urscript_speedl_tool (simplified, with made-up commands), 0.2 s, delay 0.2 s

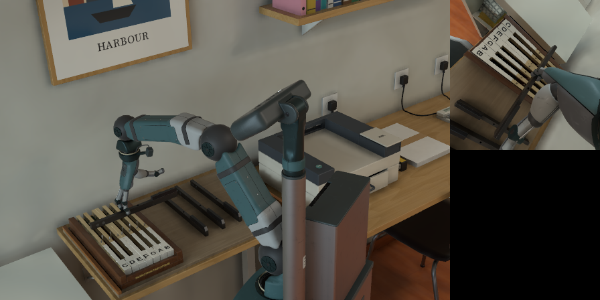R -301 1069 1766, 52 80 31, -69 60 -41, 96, tips 15 -37 106, 23 129 108, 2 130 108. Base. Camera 1233, -2 47 88, 100 5 0

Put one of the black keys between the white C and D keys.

speedl(in_tool([0.081, 0.062, -0.047, 0.00, 0.71, 0.94]), a=5)
rq_move(0)
set_thumb([0.000, 0.000, 0.000])
set_index([0.000, 0.000, 0.000])
set_middle([0.006, -0.001, 0.000])
set_base([0.000, 0.000, 0.00])
